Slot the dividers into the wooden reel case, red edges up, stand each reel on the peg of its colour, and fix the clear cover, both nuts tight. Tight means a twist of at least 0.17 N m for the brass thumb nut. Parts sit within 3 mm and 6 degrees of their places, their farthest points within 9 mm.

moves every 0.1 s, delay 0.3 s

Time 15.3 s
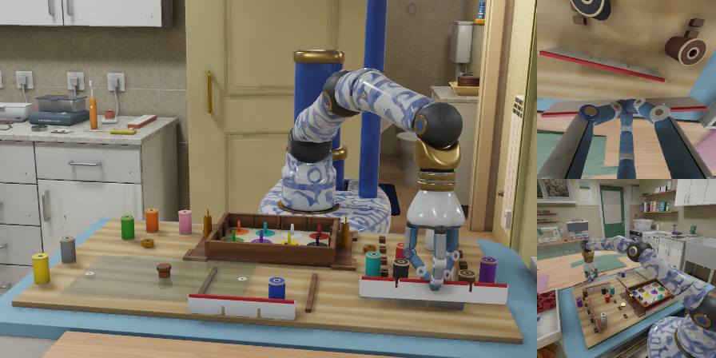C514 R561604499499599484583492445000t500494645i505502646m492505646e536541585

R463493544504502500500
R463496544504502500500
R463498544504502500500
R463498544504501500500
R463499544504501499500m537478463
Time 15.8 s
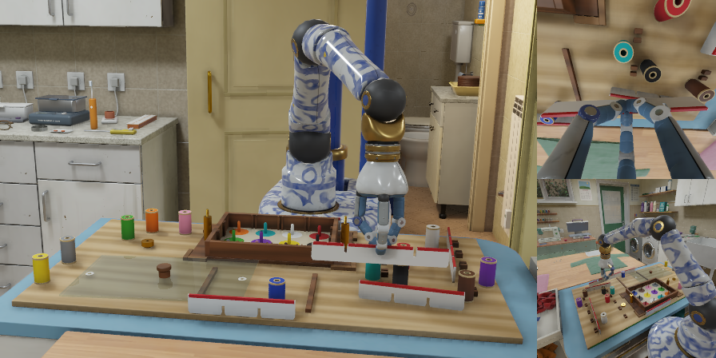C514 R542598522499599488581493442000t500494645i505502646m492505646e521517603

R463500544504502499500
R462500544504502500500
R462501543504502500500
R463501543504501500500
R463501542504501500500
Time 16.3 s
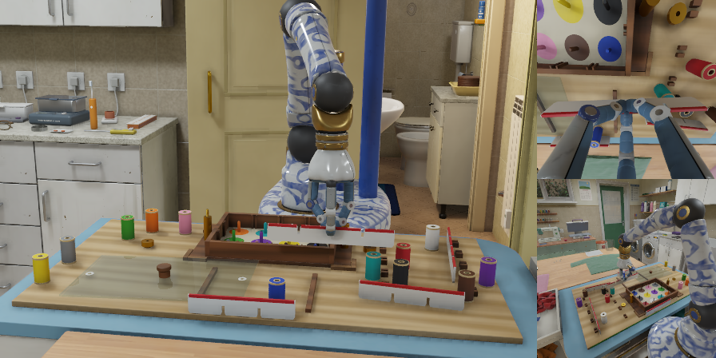C514 R523598546500600493579495440000t500494645i505502646m492505646e515505623

R466502539503501500500
R470503534503502500500
R478504526
R485504517
R493503508
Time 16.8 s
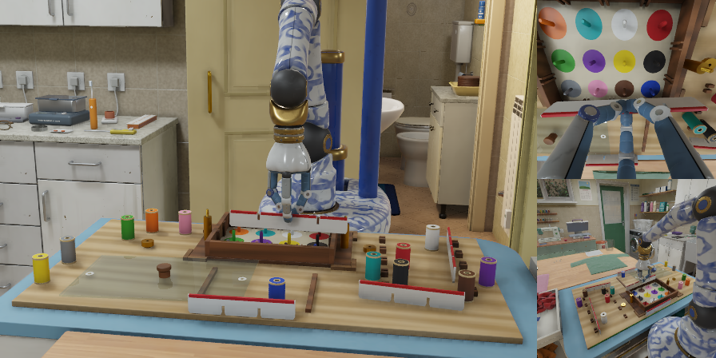C514 R504599569501600498578498437000t500494645i505502646m492505646e516498641

R497502503
R499501501501500500500
R500501500
hold
hold
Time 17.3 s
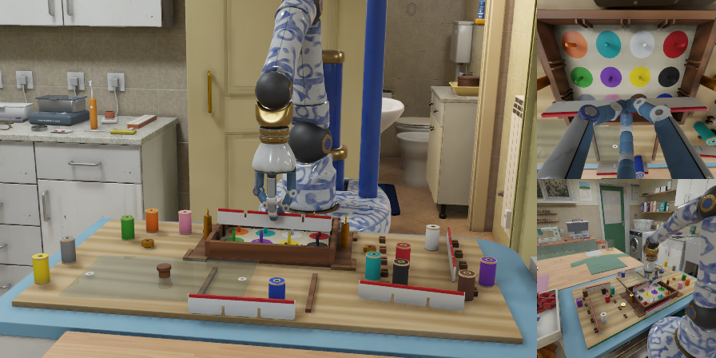C514 R499601574501600499577499437000t500494645i505502646m492505646e517498643

hold
R499502500499501500500
R499504499497501499500
R499506499497501498500
R499507500497501499500
R499509500
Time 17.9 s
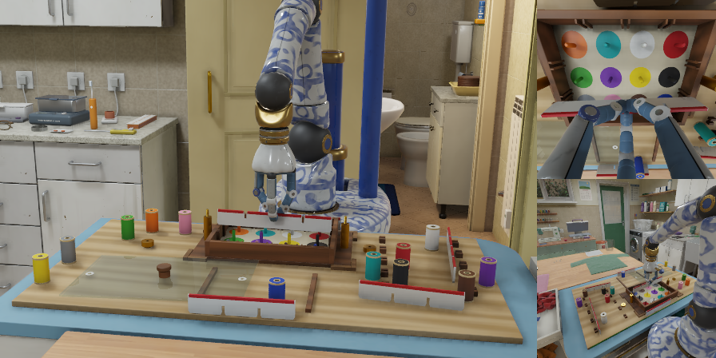C514 R499602574501600499577498436000t500494645i505502646m492505646e516498643

R500509500
R500510500500500499500
R500512500
R500514500
R500515500
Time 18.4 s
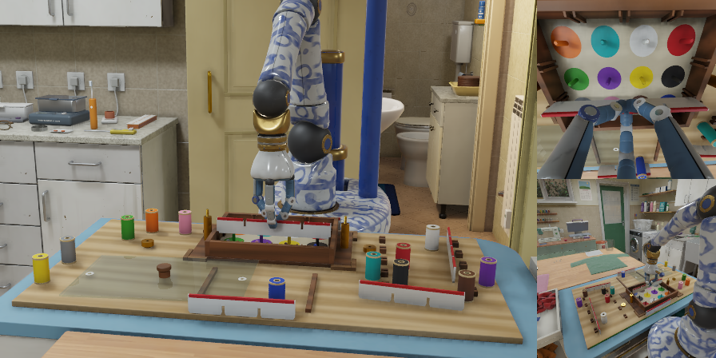C514 R499606574502600495576495436000t500494645i505502646m492505646e515498642

R500515500
R500514500
R500511500
R500510500
hold
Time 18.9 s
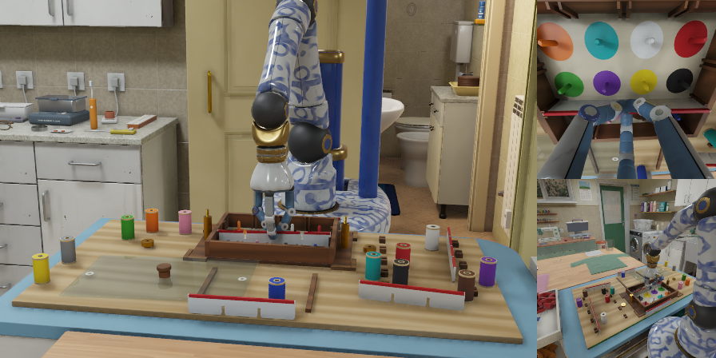C514 R499612574503600495576494435000t500494645i505502646m492505646e513499639

hold
R500507500t500522485i471484474m530482475
R500504500t500508496i489494493m512493494
R500503500t500499500i501500500m500500501
R500502500t500499500i501500500m499500500
R500501500t500498499i501501499m499500499
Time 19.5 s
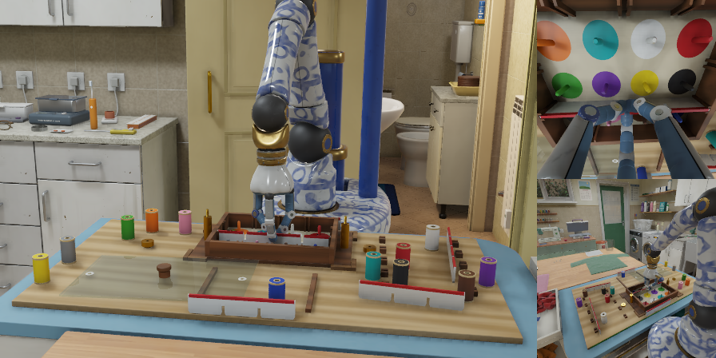C514 R499612574503600494576494435000t500494645i505502646m492505646e513499638

Rt500498499i501501499m499500498
R500499500t500495500i505503500m497502499
R500497500t500493501i505504501m496502500
R501492500i505504500
R504487500500502500500t500497501i503503500m499500500
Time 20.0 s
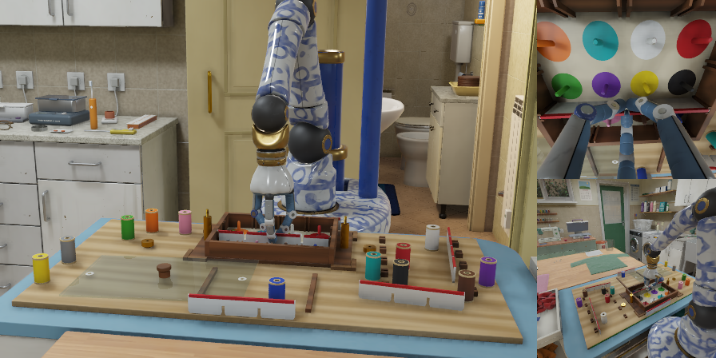C514 R499613574503600495576494435005t500490645i508503646m489507646e513499638

R512479498500506500500
R521474496501511500500t500497500i504503500m498501500
R534475495501518500500t500497500
R544480494501523499500t500497500
R551485493501525499500
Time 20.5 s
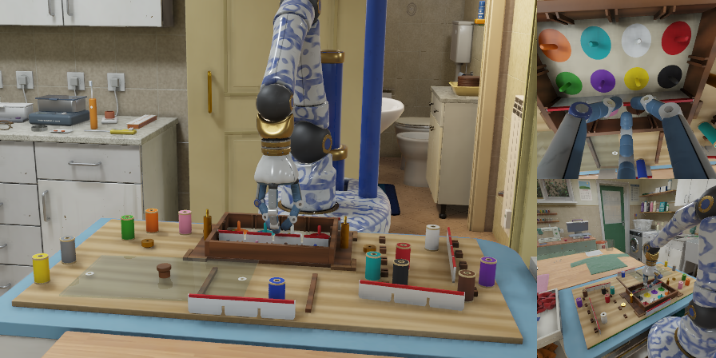C514 R504604573502600495571495429017t500484646i514508646m486508646e517498643

R552489492501527499500
R553493492501528499500
R554496492501528499500
R554498492501528498500
R553500492501528498500
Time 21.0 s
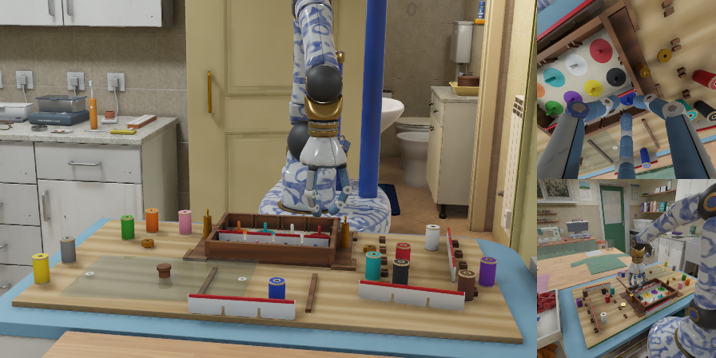C514 R529596569501600496532496405022t500481646i517510646m484509646e523497644

R553501493501528499500
R554502492501528499500
R554503492501528499500
R553504493501528499500
R552506493501527499500e515513470
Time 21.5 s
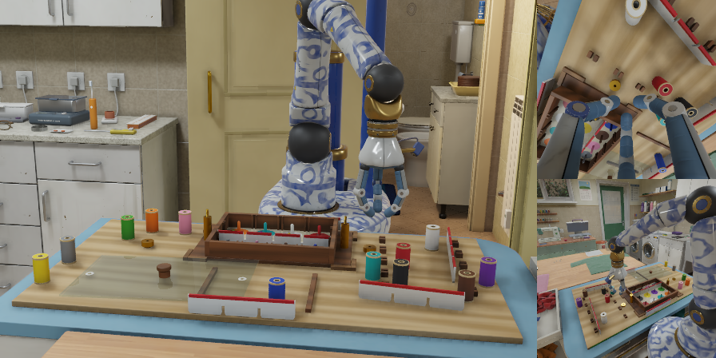C514 R555596565500600497487497401022t500481646i517510646m484510646e525499636

R549508493501526499500
R540511493501522499500
R531513496501517499500
R520513497500511499500
R511511498500506500500
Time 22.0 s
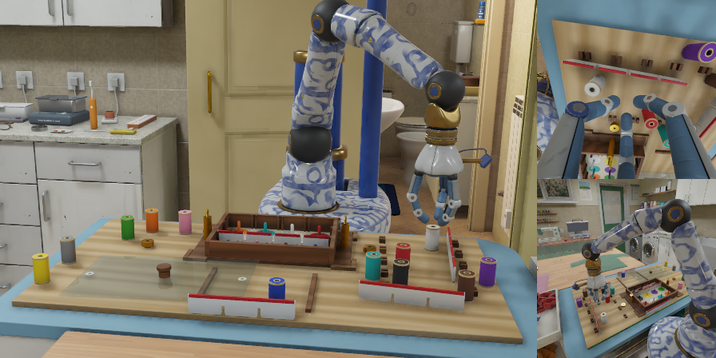C514 R583600561499600500440500420022t500481646i517510646m484510646e535507618

R504507499
R501504500
R500502500499500499500
hold
hold
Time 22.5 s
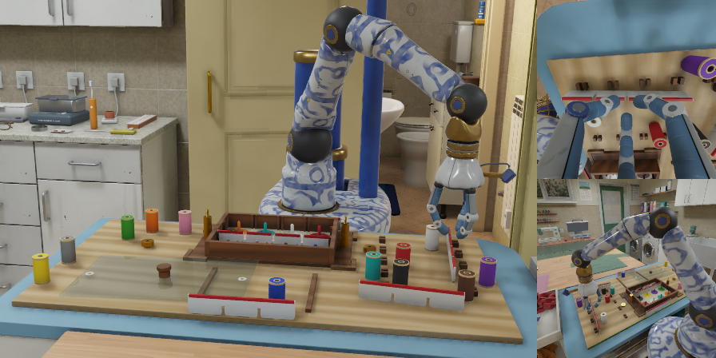C514 R589605560499600501432500427022t500481646i517510646m484510646e539510614

hold
hold
R499506500
R499513500
R500517500
R500517500t500502500i499499500m502499500
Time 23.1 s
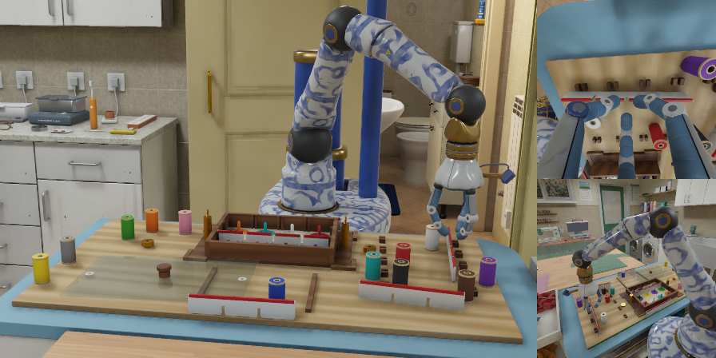C514 R589606560500600500432500427022t500481646i517510646m484510646e538510614

R500513500t500504500i497498500m504498500
R500508500t500504500
Rt500504500i497498500m504498500
Rt500504500i497498500m504498500
Rt500504500i497498500m504498500
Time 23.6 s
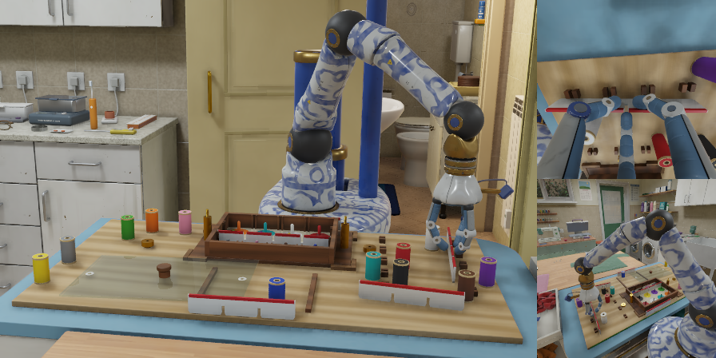C514 R589613560500600500432500427017t500484646i515509646m486508646e540512611

Rt500504500i497498500m504497500
Rt500504500i496498500m504497500
Rt500499500i496498500m500499500
Rt500499500i496498500m500500499
Ri495498500
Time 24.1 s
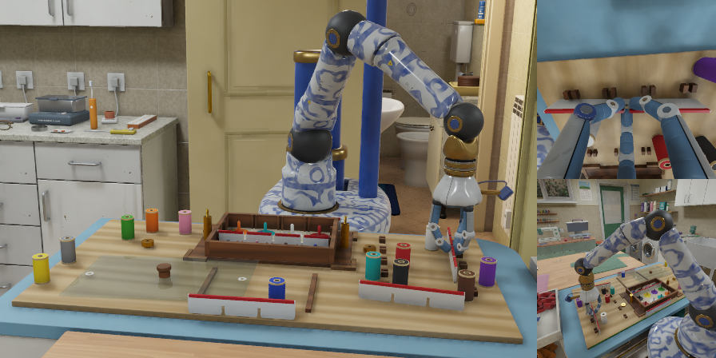C514 R589614560500600500432500427007t500489647i511506646m490506647e540512611

Ri495497500
Ri495497500
R500499500t500512494i485492490m516491491
R499493500t500523485i473485475m529483477
R498484500500501500500t500530477i465481461m538479463
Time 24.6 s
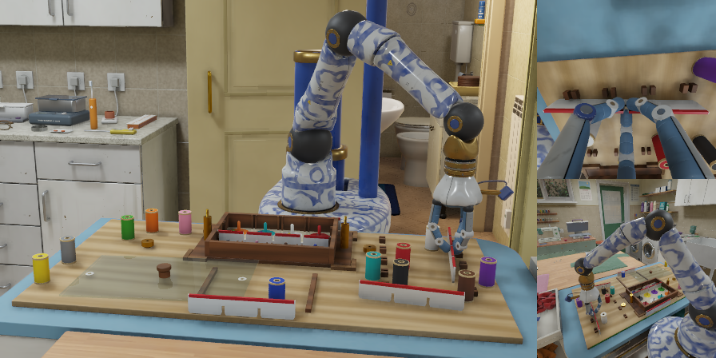C514 R589614560500600500432500427006t500488647i507503648m489506647e540512611

R495469502500503500500t500528479i466482463
R490458503500505500500i467482464m536480465
R479455506501510500500t500526481i467482465
R467459509501516500500
R456470512501521500500
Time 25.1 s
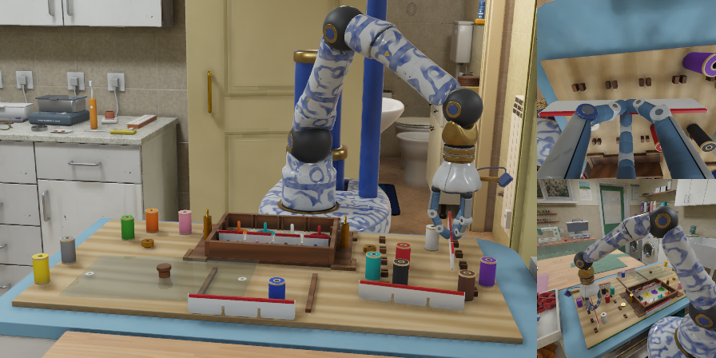C514 R587602561500600500429500430000t500493644i505501645m491504645e537508617

R449481515500525501500
R445492516501527501500
R443498516501528501500
R443500516501528500500
R443500516501528500500
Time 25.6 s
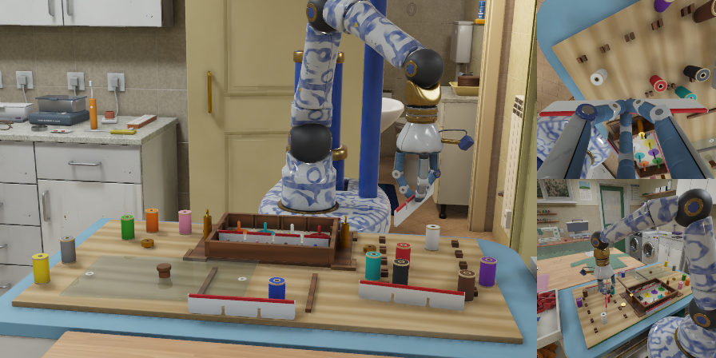C514 R568588566501600499410500456000t500493644i505501645m491504645e530501632

R443501517501528501500
R443502516501528501500
R443503516501527501500
R444505516501527501500
R444508516500527501500
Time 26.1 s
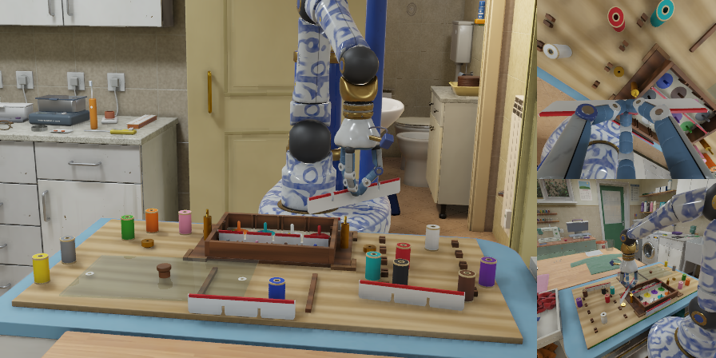C514 R538588575502600500400502505000t500493644i505501645m491504645e526497649

R446512515500527501500
R454516513501523501500
R463520511501518501500
R476520507501511501500
R487517504500506501500
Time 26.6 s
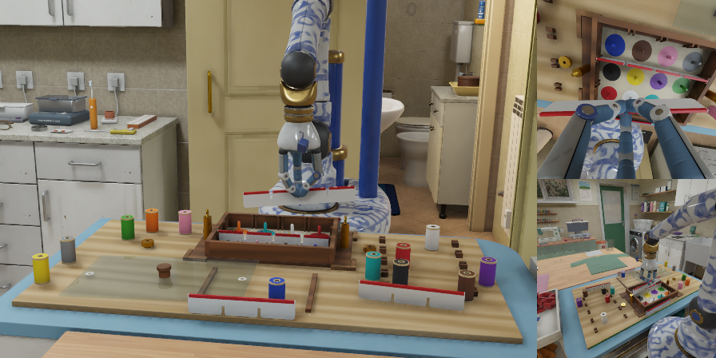C514 R508593584502600500416502554000t500493644i505501645m491504645e524496656

R495512501
R499506500
R500502500
hold
hold
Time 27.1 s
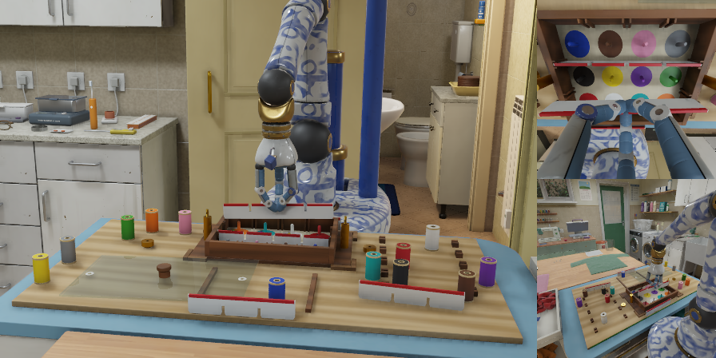C514 R501601586501600500423501563000t500493644i505501645m491504645e522496652

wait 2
R500502500501500502500
R500504500502500503500
R500507501502500503500
R500508501502501502500
R500509501
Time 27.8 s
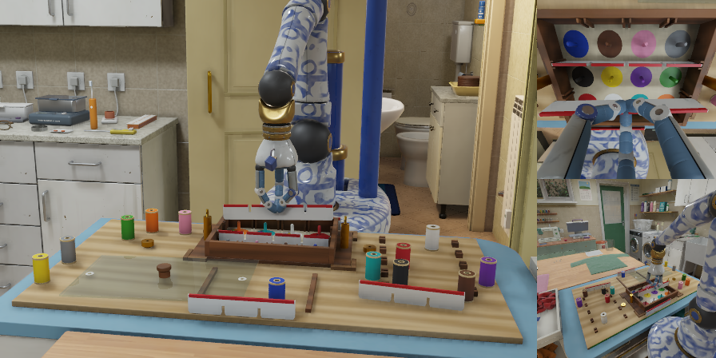C514 R501601586500600500422500563000t500493644i505501645m491504645e522496652

R500509500500500501500
R500510500
R500512500
R500515500
R500516501
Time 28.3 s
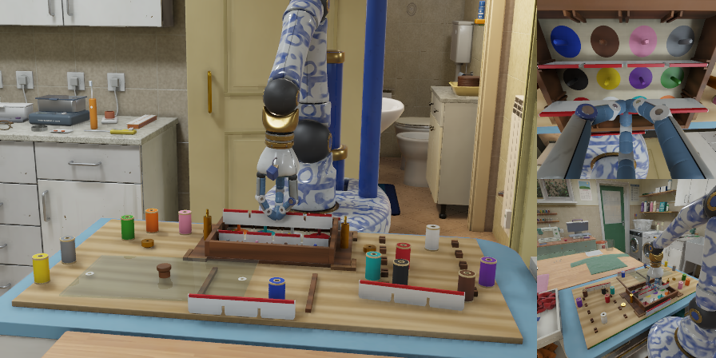C514 R501606586496600503423495564000t500493644i505501645m491504645e521497648

R500515501m535481466
R500514500
R500511500
R500510500
hold
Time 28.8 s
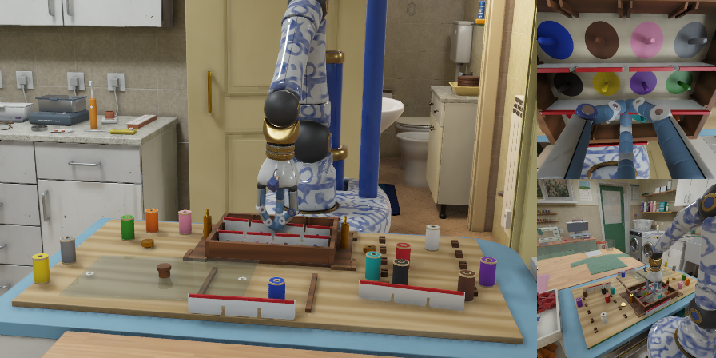C514 R501612586496600503423495563000t500493644i505501645m492504645e520497644

Rm535481467
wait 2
R500507500t500514491i481490485m520489486
R500504500t500499500i499500500m501500500
R500503500i501500500m499500500
R500501500t500499500i501500500
Rt500499499i501501499m500500499
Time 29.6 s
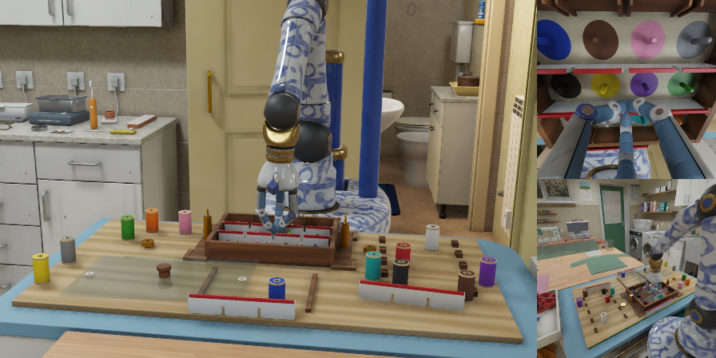C514 R501613586496600503423496563000t500493644i505501645m492504644e520497644

R500499500t500498499i501501499m499501499
R500498500t500493501i507505500m496503500
R500497500t500491502i509507501m494504501
R500492500m495504502
R499486497i505504501m497502501
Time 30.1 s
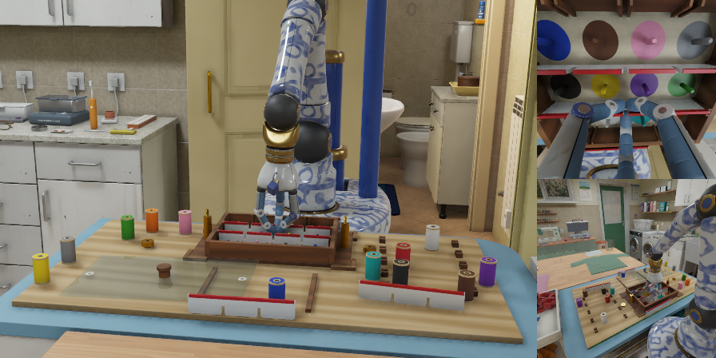C514 R501613586496600503423495563006t500489644i508502645m488506645e520497644

R497478487t500499501i502502501m499501501
R495473474499500500500
R493477461497500500500
R491485452496499499500
R490493446497499499500
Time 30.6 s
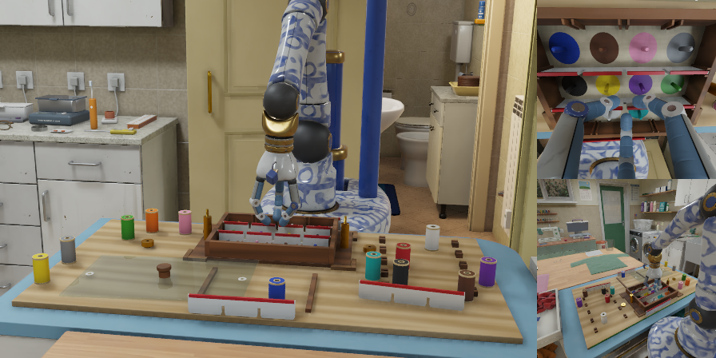C514 R500604581496600502423496564023t500480646i517509646m483510647e520497645

R489498445496500500500
R490500445495500500500e486515462
R490501445495500500500e485517463
R489501445496500500500
R489501444495499500500
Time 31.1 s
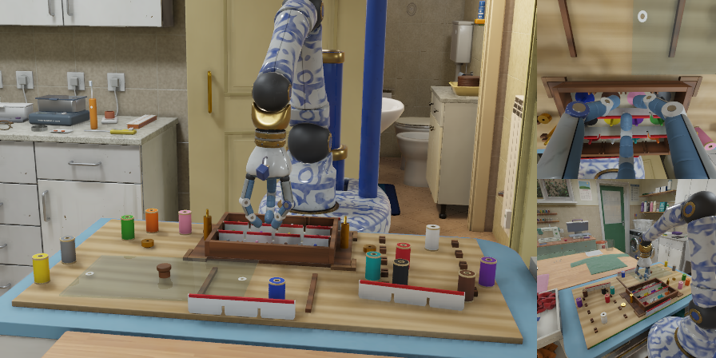C514 R495600554497600496422500563023t500481646i517510647m483510647e515502627

R489501445495499500500
R489502445495500500500
R489502445495500500500
R489503446495500500500
R490504450496500500500
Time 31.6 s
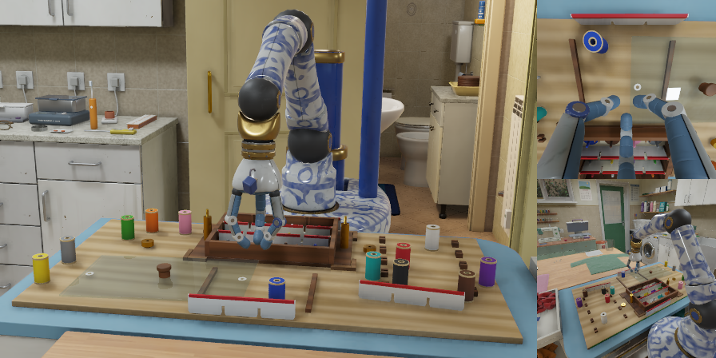C514 R490600528498600491422504562023t500481646i517510647m483510647e510512611

R492505456496500500500
R494505468
R495505480497500500500
R497503489
R499502495
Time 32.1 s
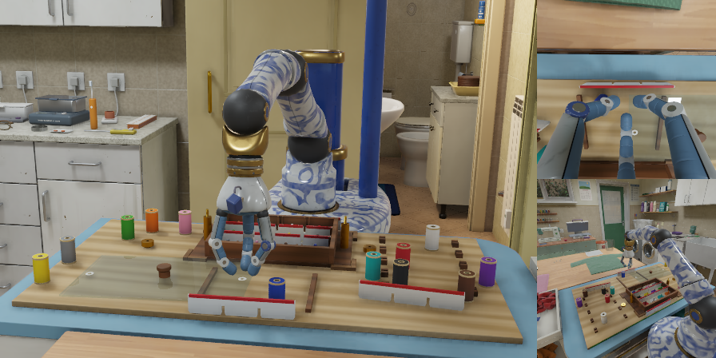C514 R485601503498599485422508562023t500481646i517510647m483510647e506532592

hold
hold
hold
hold
hold
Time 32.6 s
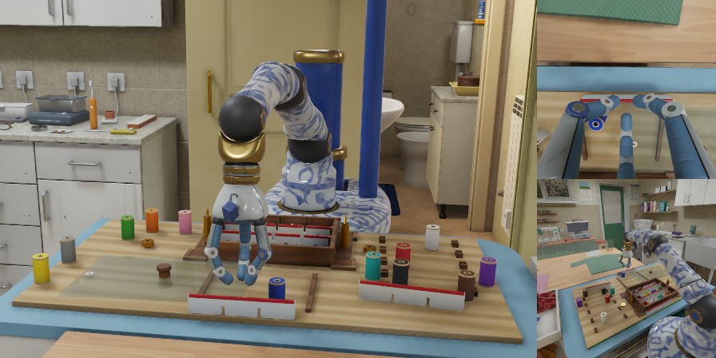C514 R484603498498599483422509562023t500481646i517510647m483510647e505538588

R500504500501500500500
R500508500503500500500
R500514499505500500500
R500519498506500499500
R500519498505500499500
R500516500t500503500i498499500m503499500
R500510501t500505500i496498500m505498500
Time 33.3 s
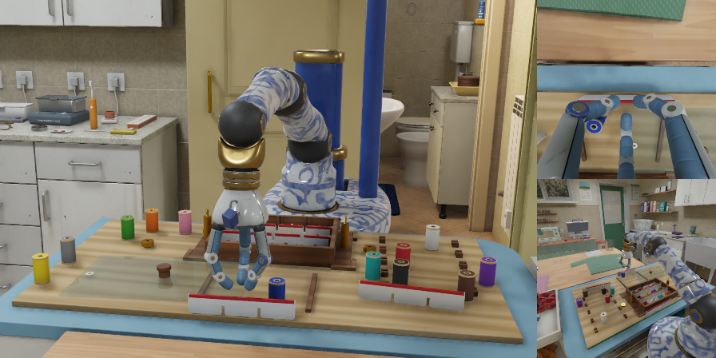C514 R484606498498599487422507562023t500481646i517510647m483510647e505543585

R500505501i496497500m505497500
R500502499t500505500i495497500m505497500
Rt500505500i495497500m505497500
R500500500t500505500i495497500m505497500
Rt500505500i495497500m505497500
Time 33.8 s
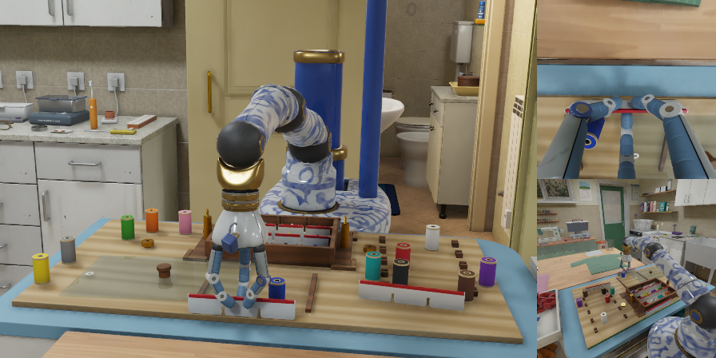C514 R484613498499600491422504562014t500485647i514508647m487508647e504549582

Rt500499500i495497500m501499499
Rt500499500i494497500
Rt500508496i491496494m511493493
Rt500521488i477488481m527485481
R500499500t500530479i467482466m538479466
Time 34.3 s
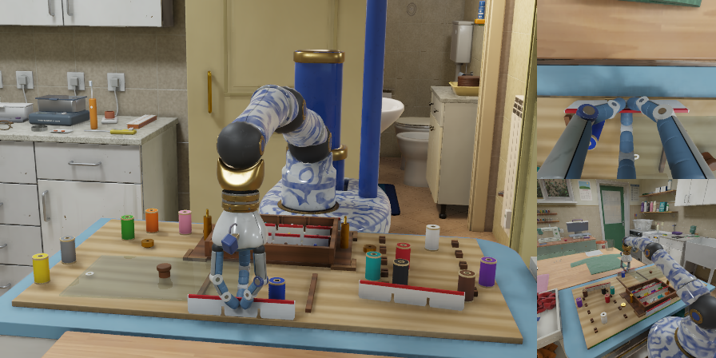C514 R484613498499600491422504562005t500489647i508504648m490506648e504549582

R500493500t500530477i465481463m539478461
R500485501i466482464m538478462
R500473502500499500500
R500464505500497500500t500528479
R503464513500493500500
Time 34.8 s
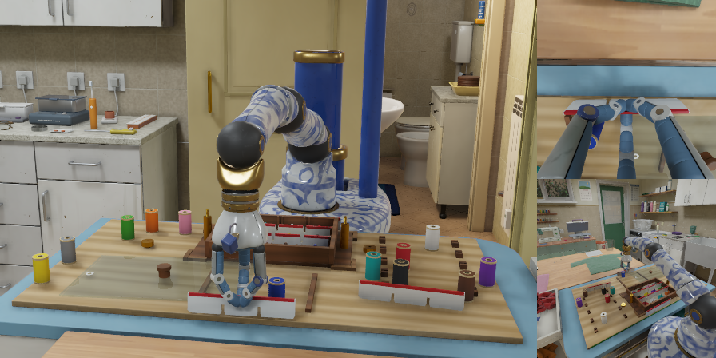C514 R484612498499600491422504562000t500493645i505501645m492505646e504549582

R505470523500487501500
R508480537501480502500
R510490547501474502500e500442545
R511496554501471501500
R512499555502470501500
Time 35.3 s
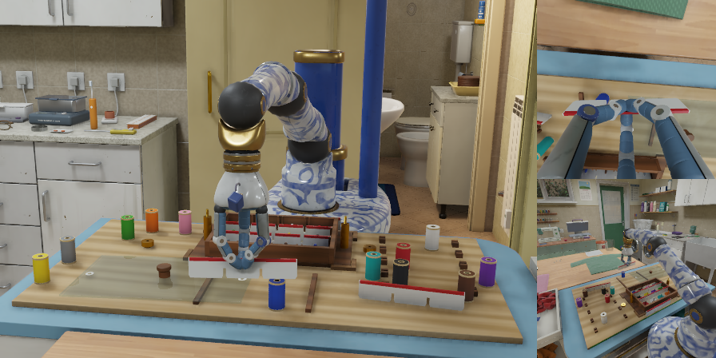C514 R485596505499600491414504551000t500493645i505501645m492505646e506532592

R512500555502470501500
R511500555502470501500
R511500555503470501500
R511501555503471501500
R511502554503471501500
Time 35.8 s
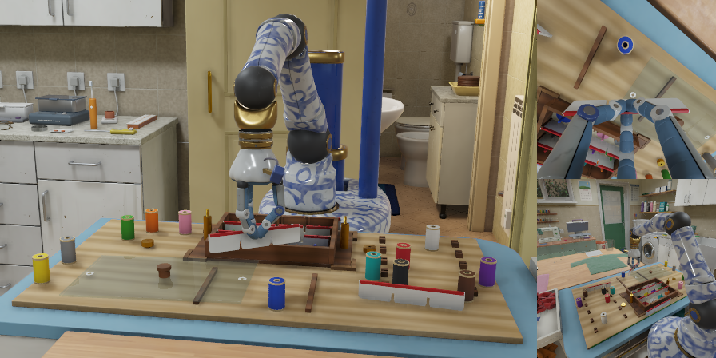C514 R491594533500600492400500501000t500493645i505501645m492505646e507509617

R510502554503470501500
R511504553504471501500
R510506550504473501500
R509508542504477501500
R507509533503481501500
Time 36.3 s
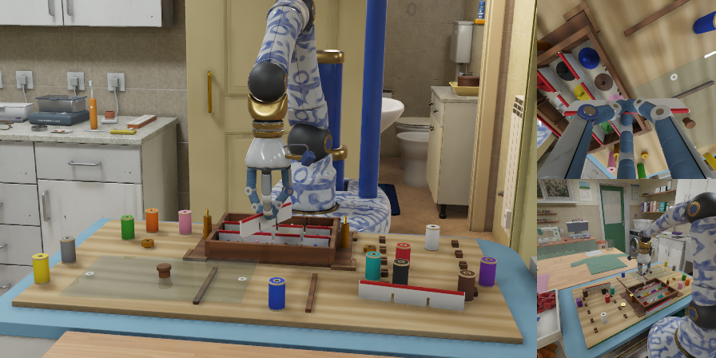C514 R497595561500600496414498449000t500493645i505501645m492505646e514499638

R504510522502487500500
R502509513502493500500
R501507506
R501504502501499500500
R500501500
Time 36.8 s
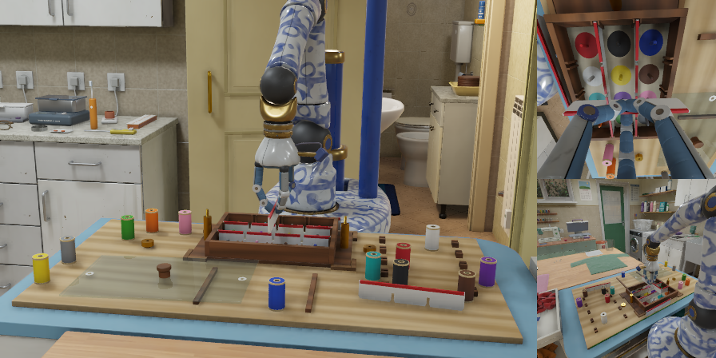C514 R501599578499600499435499424000t500493645i505501645m492505646e520497647

hold
hold
hold
hold
R500502499500501501500
R500504499500502503500
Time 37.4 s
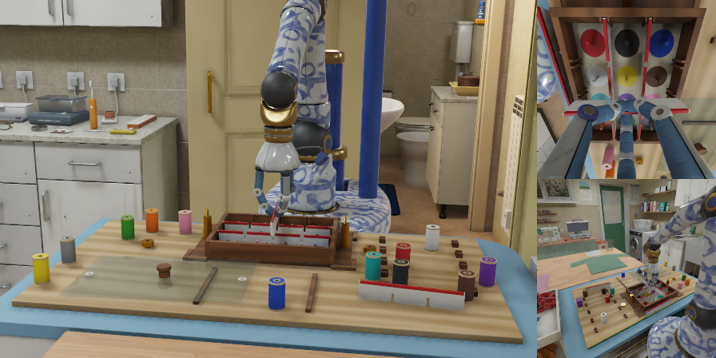C514 R501601580499600501437500422000t500493645i505501645m492505646e520497647

R500507499500502503500
R500508500499502502500
R500509500
R500509501
R500510500i466482465
R500512500
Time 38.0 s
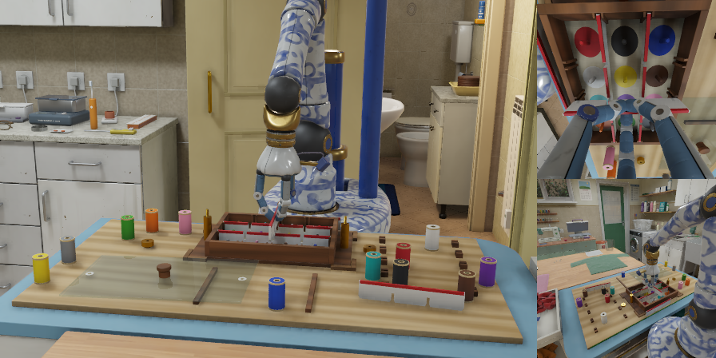C514 R501604579496600500435497424000t500493645i505501645m492505646e519497645

R500514500
R500515500
R500514499
R500514500
R500511500
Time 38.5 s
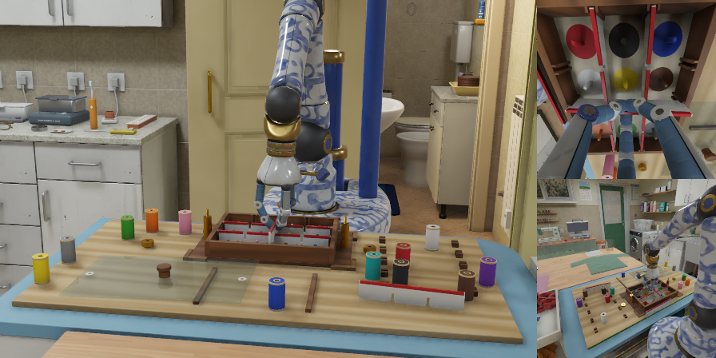C514 R501610580496600500435497424000t500493645i505501645m492505646e517498642

R500509500
R500509500501500500500
hold
R500509500m537478463
hold
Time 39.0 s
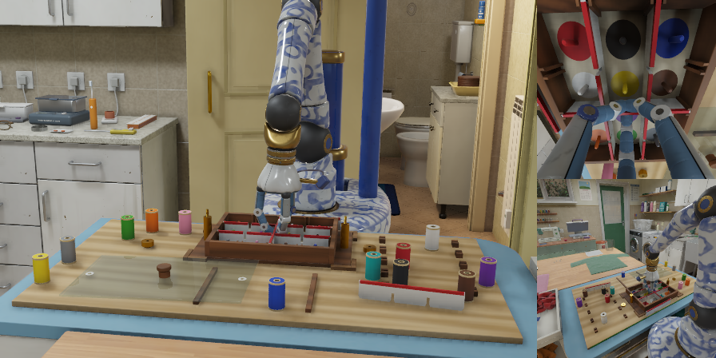C514 R501613580495600499435496424000t500493645i505501645m492505646e516498641

Rt500522485i472486476m530482475
R500507500t500508496i489495494m512493494
R500504500t500499500i501500500m500500501
R500503500t500499500i501500500m499500500
R499501500t500499499i502501499m499500499
Rt500499499i502502500m499500499
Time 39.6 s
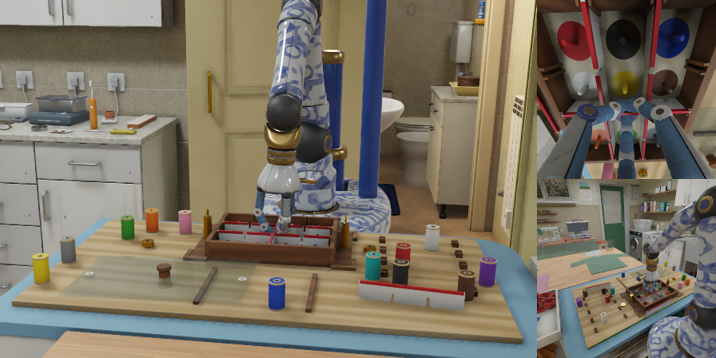C514 R501613580495600500435497424001t500492645i506501645m491506647e516499641

R500499500t500496500i506505500m497502499
Rt500496501i508507502m496502500
R500497499t500496501i509508502
R500492499t500497501i510509503
R500485498i510510503
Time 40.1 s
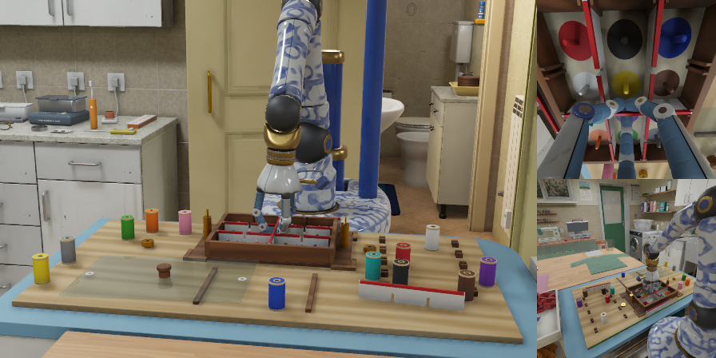C514 R501613580495600500435497424007t500488645i508502644m488507646e516499641

R502478497500498500500t500498500i506506502
R505474493500496500500t500496500i502501500m498501500
R512478485501491500500i499498500
R519485476501486500500m498501500
R524492471501482500500
